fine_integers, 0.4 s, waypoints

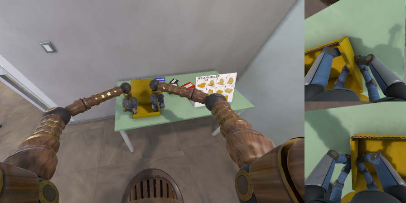R 719 -100 41, 2 -14 -99, 65 75 -10, 11, tips 0 -17 172, 15 3 171, 4 13 170, -12 -6 170. L 696 150 32, -1 -3 -100, -52 85 -2, 6, tips 0 6 178, 36 -3 178, 1 -20 178, -20 0 178. Base. Camera 114 -5 816, 66 -4 -75, -6 -100 0
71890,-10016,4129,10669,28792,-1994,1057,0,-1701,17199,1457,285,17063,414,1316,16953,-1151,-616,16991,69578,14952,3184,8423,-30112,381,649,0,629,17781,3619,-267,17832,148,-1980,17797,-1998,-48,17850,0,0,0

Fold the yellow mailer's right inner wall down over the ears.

71790,-9851,2857,10643,28552,-2709,70,0,-355,16316,-575,6,15687,13,-580,15653,732,-22,15573,69539,14943,2806,8598,-30056,340,0,0,-63,17391,3511,81,17815,-47,-1276,17510,-2009,-60,17850,0,22,5
